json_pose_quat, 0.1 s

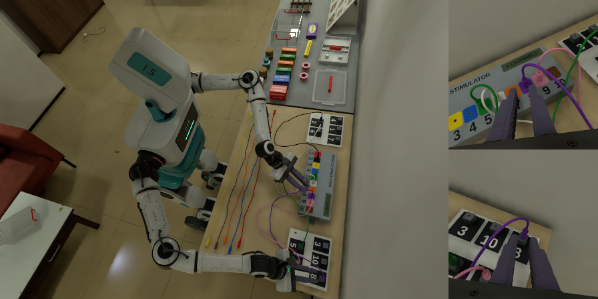R 722 -399 74, 73 12 -68, 21 -98 6, 20. L 649 -66 95, 69 -21 -69, -34 -94 -6, 20. Base. Camera 594 -500 1129, -28 45 -85, 95 28 -17
{"right": {"position": [0.722, -0.399, 0.074], "rotation": [0.016, -0.910, -0.107, -0.401], "gripper": 0.020}, "left": {"position": [0.649, -0.066, 0.095], "rotation": [0.042, 0.904, -0.172, 0.389], "gripper": 0.020}, "base": [0.000, 0.000, 0.000]}

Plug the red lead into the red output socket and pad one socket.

{"right": {"position": [0.695, -0.399, 0.095], "rotation": [-0.008, -0.922, -0.166, -0.350]}, "left": {"position": [0.621, -0.035, 0.117], "rotation": [0.014, 0.912, -0.226, 0.341]}}
